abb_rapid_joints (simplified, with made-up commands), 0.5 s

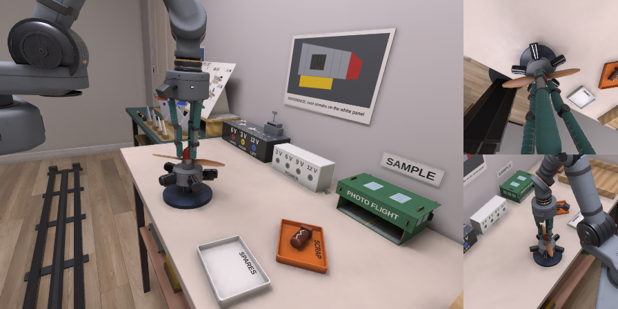R joints 33 0 17 134 -8 34 -100, 410 -228 934, 0 1 -100, 85 -53 0, 26. Torso joints 776. Base. Camera 20 -674 1155, 74 57 -36, 63 -77 6
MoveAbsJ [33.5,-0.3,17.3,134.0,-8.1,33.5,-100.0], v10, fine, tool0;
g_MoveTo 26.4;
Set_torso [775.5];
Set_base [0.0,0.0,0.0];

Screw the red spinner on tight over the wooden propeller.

g_MoveTo 57.7;
Set_base [0.0,-0.1,0.0];
